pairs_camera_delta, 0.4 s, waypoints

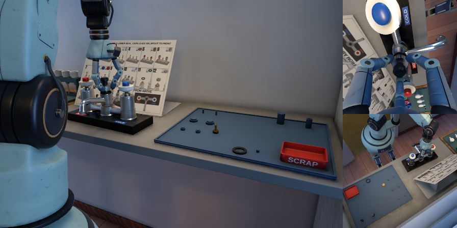R -222 -95 840, 2 95 32, -96 11 -25, 30, tips 0 -23 147, 21 11 146, -20 11 146. Base. Camera 308, -2 -95 -32

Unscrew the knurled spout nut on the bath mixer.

position x=+0 y=-1 z=+0 grip=+20 thumb thumb_x=+0 thumb_y=-9 thumb_z=+0 index index_x=+8 index_y=+5 index_z=+0 middle middle_x=-10 middle_y=+6 middle_z=+0 | base forward=+0 left=+0 turn_left=+0.0
